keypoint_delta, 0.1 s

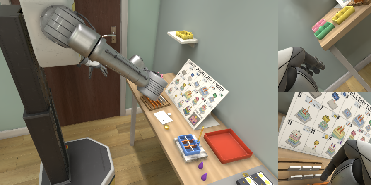R 138 668 953, 10 99 -3, 97 -10 -21, 3, tips 16 37 134, 17 65 135, 7 47 80, -11 44 71. L -266 717 1185, 11 99 9, -95 13 -28, 104, tips 9 10 133, 25 -112 135, 7 -113 135, -11 -113 131. Base. Camera 1550, 4 58 81, 100 -6 0

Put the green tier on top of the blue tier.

R485502549498499501490501508t500500500i500501500m500500499r500500499 L500500500 B500500500
